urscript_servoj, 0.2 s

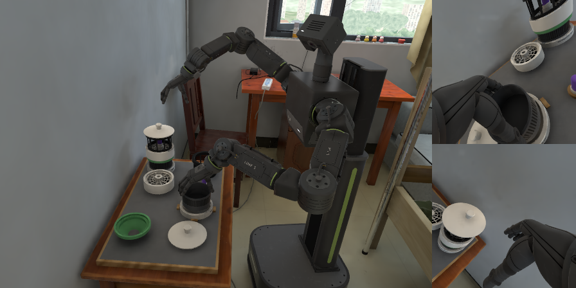R joints 129 34 -124 94 -91 57 -119, 601 -149 283, 0 0 -100, 100 0 0, 81, tips 13 -10 103, 18 89 104, 3 90 105, -11 90 102, -24 88 86. L joints 55 60 -60 115 49 -68 49, 529 232 101, 0 -5 -100, -100 9 -1, 81, tips 13 14 102, 18 -92 103, 3 -91 105, -11 -87 102, -24 -82 89. Torso joints 620. Base. Camera 572 1109 742, -11 -88 -46, -99 10 3
servoj([2.2473, 0.5874, -2.1612, 1.6467, -1.5888, 0.9977, -2.0848]) # right
rq_move(0) # right
set_thumb([0.013, -0.010, 0.103]) # right
set_index([0.018, 0.089, 0.104]) # right
set_middle([0.003, 0.090, 0.105]) # right
set_ring([-0.011, 0.090, 0.102]) # right
set_little([-0.024, 0.088, 0.086]) # right
servoj([0.9559, 1.0529, -1.0472, 2.0117, 0.8488, -1.1810, 0.8638]) # left
rq_move(0) # left
set_thumb([0.013, 0.014, 0.102]) # left
set_index([0.018, -0.092, 0.103]) # left
set_middle([0.003, -0.091, 0.105]) # left
set_ring([-0.011, -0.087, 0.102]) # left
set_little([-0.024, -0.082, 0.089]) # left
set_torso([0.620])
set_base([0.000, 0.000, 0.0000])

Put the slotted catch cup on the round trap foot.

servoj([0.9530, 1.0517, -1.0478, 2.0087, 0.8521, -1.1784, 0.8632]) # left
rq_move(7) # left
set_thumb([0.010, -0.006, 0.105]) # left
set_index([0.017, -0.073, 0.108]) # left
set_middle([0.003, -0.080, 0.107]) # left
set_ring([-0.009, -0.081, 0.103]) # left
set_base([0.000, 0.000, 0.0001])
